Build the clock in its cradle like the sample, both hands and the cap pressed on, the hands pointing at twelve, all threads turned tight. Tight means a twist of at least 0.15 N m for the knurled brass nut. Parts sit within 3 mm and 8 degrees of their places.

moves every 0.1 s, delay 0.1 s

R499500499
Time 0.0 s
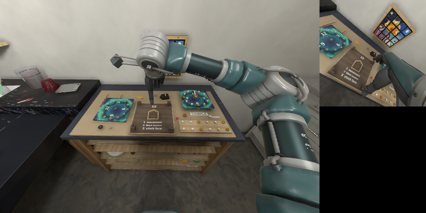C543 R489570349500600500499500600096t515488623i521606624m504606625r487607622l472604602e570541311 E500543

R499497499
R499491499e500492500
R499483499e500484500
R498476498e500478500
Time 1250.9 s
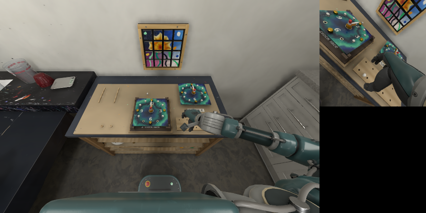C554 R537643324500600500479500598068t515507624i524589625m506591625r490540566l478540559e615579261 E500554

R498505499500504500500t500514500i500487500m500488500
R499505499500504500500t500512500i500488500m500488500
R499506499500505500500t500509500i500488500m500488500
R499506500500505500500t500501500i500495500m500489500
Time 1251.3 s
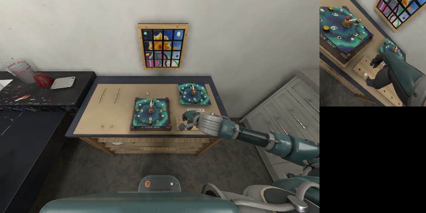C554 R537645324500600500484500599039t515522624i524575625m506577625r490540566l478540559e615581262 E500554

R499506500500505500500t500502500i500495500m500495500
R499506500501504500500t500500499i500499500m501500500
R499505499501504500500t500506499i500496499m500499499r500500499l501500499
R500505499500504499500t500499500i500499500m500499500r500499500l501499501
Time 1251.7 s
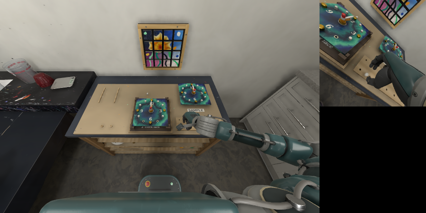C554 R537648324500600501491499600029t515525624i524569625m506570625r490540566l479540559e613584262 E500554

R500505499500504500500t500503500i500498500m500497500r500500499l500499500
R499504500500504500500t500499501i500500501m500499501r500500501l500500501
R499503499500503500500t500503500i500499500m500499500r500501500
R499503499500503500500t500499500i500501500
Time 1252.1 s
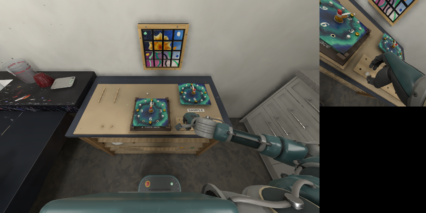C554 R537649324500600500496500600026t515526624i524568626m506568626r490540566l479539560e612586263 E500554

R499503499500503500500
R499503500
Rr500499500
R499500499
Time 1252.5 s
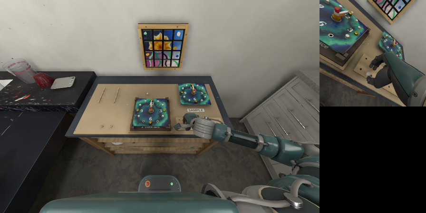C554 R537651324500600500499500600028t515525624i524568625m506568625r490541566l479539560e612587263 E500554

hold
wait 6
R499506499t500504500i500496500m500497500
R499511498500501499500i500498500m500498500l500500499
R499512498t500501500i500498500l500500499
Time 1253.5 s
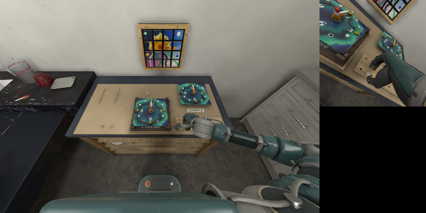C554 R537652324500600500499500600024t515527624i524566625m506566625r490540566l479539560e612588263 E500554

R499509499t500501500i500498500m500499500
Rt500506499i499496499m500496499r500501499l500500499
R499502499t499500500i500499500m500499500r500501500l500500501
Rt500504499i500497499m500498499r500500499l501500500
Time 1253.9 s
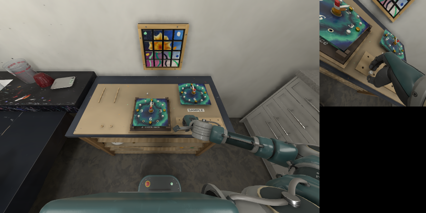C554 R537655324501600500500500600017t515531624i523563625m506563625r490540565l479539559e611589263 E500554

Rt500498501i500501501m500501501r500500501l500500501
hold
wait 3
Rt500506500i500493500m500494500
hold
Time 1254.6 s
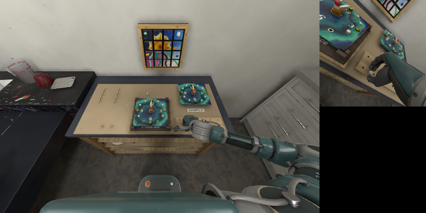C554 R537655324501600500500500600019t515529625i523564626m506564626r490540566l478539560e611590263 E500554

Rt500506499i500492499m500494499
Rt500505499i500492499m500494499
Rt500501500m500494500
Rt500503499i500498499m500499499
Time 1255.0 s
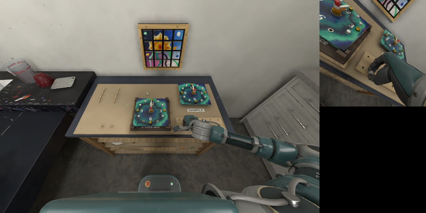C554 R537655324501600500500500600006t515534625i524554626m506556626r490540566l478539560e611590263 E500554

Rt501511496i499498498m500498497r500500498l501500498
Rt502518493i498495497m500495496r500500497
Rt502517494i498493497m499493497l501500497
Rt501514495i498492497m499492497r500500497
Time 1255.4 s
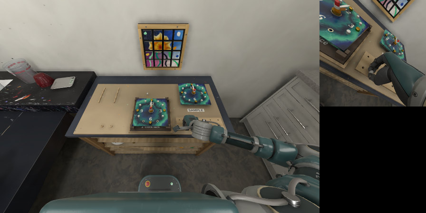C554 R537655324501600500500500600004t516537623i524555625m507557625r490540564l479539558e611590263 E500554

R499498499r500500497l501500497
R499496499r500500497
R499492499m500492496r500500497l500500498
R499489499r499500497l500500498
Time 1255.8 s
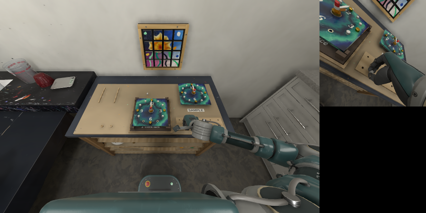C554 R537654324501600500500500600003t516538623i523555625m506557625r491540560l479539554e611589263 E500554

R495488500
R487489502r500501498l500501498e496500511
R476489503
R468487505
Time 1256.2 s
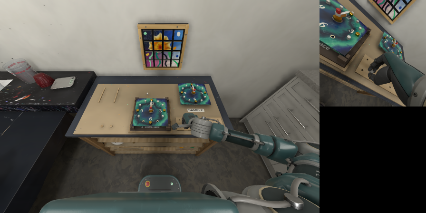C554 R533649325501600500500500600003t516538623i523555625m506557625r490541558l479540552e609590268 E500554

R459484506r499501499l500501499
R451481508
R446484509
R445490510r500501499l500501499e454519538
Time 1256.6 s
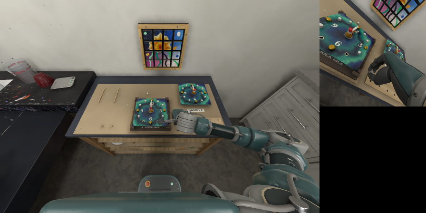C554 R514643328501600500500500600003t516538623i523555625m506557625r490542557l478541551e595599281 E500554

R451498508e457515531
R459503507
R469505505
R478504503
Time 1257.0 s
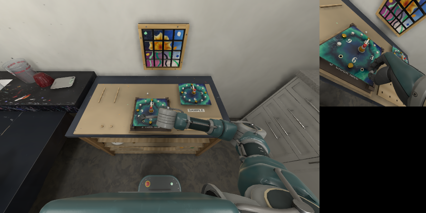C554 R499643331501600500500500600003t516538623i523555625m506557625r490542556l478542551e582604290 E500554

R487503501
hold
R498500499
hold
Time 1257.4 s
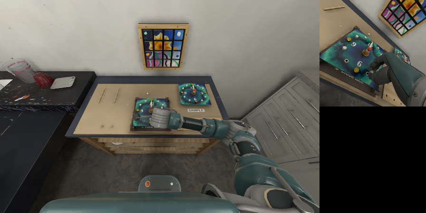C554 R494644332501600500500500600003t516538623i523555625m506557625r490542556l478542551e576606292 E500554

hold
R499500499
Rt500513495r500501500
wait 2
R498501499
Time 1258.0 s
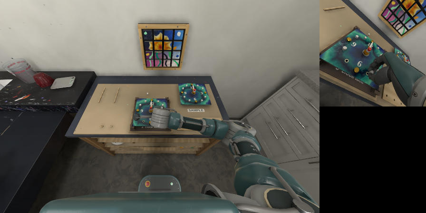C554 R494644332501600500500500600003t515538623i523554625m506557625r490543556l478542550e576606292 E500554

R498503499
R498504499
R498503500
R498503500
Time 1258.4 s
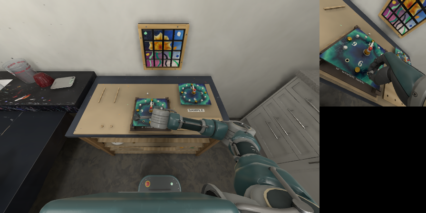C554 R494645332501600500500500600003t515538623i523554625m506557625r490543556l478542550e576607292 E500554

R499504499
R499504499
R499504499
R499504499
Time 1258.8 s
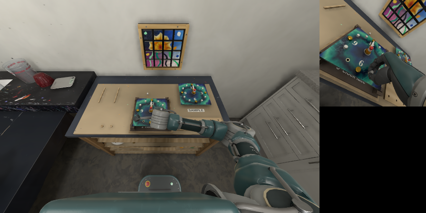C554 R493647332501600500500500600003t515538623i523554625m506557625r490543556l478542550e575608292 E500554

R499503499
R499502499
hold
R499500499t499513496m500492496
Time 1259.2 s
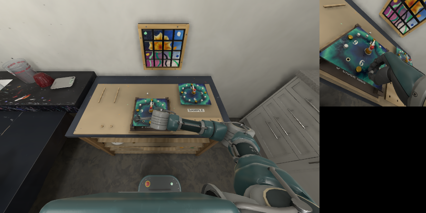C554 R493648332501600500500500600003t515538623i523554625m506557625r490543556l478542550e575608291 E500554

hold
hold
hold
R499500499t500507498i499497499m500496498
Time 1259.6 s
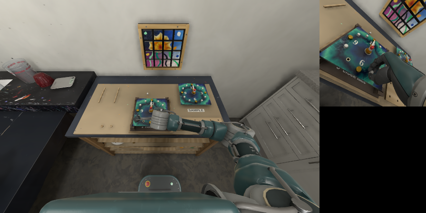C554 R493648332501600500500500600003t514537624i523554625m506557625r490543556l478542550e575608291 E500554

Rt501500500i500501500m500499500
R499501499t500499500m500501500
Rt500499500i500501500m500502500
Rt500498500i500502500m500502500
